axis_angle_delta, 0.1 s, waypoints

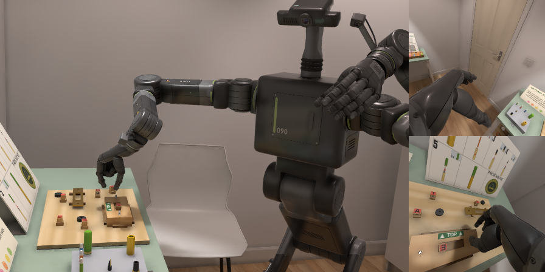R 418 -424 872, 0 -1 -100, 28 -96 1, 14, tips 15 27 124, 15 67 125, 6 44 74, -10 40 66, -21 39 59. L 468 225 1211, 43 -60 -68, -86 -50 -10, 96, tips 15 12 123, 21 -106 124, 4 -106 125, -13 -107 122, -28 -104 102. Camera 1345 562 1320, -80 -56 -21, -59 81 7

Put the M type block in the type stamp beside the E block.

right position: -1.4 -2.9 0.0; rotation: 0.00 0.02 -1.00 16.9; thumb: 0.0 0.0 0.0; index: 0.0 0.0 -0.1; middle: 0.0 0.0 -0.1; ring: 0.0 0.0 0.0; little: 0.0 0.0 0.0
left position: 0.1 0.0 0.0; rotation: -0.02 -0.04 1.00 0.5
